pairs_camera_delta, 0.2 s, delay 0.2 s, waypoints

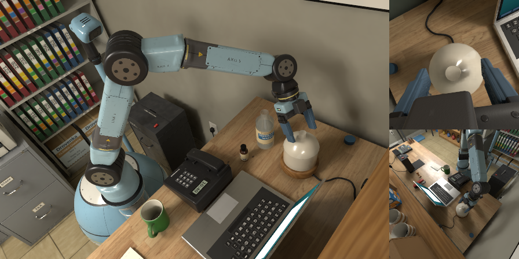R 346 7 894, 42 86 29, -85 48 -22, 79. Camera 893, -20 -67 -71

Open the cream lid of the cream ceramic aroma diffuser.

position x=+2 y=+3 z=+2 rotation rx=+0.0 ry=+0.1 rz=+0.0 grip=-5
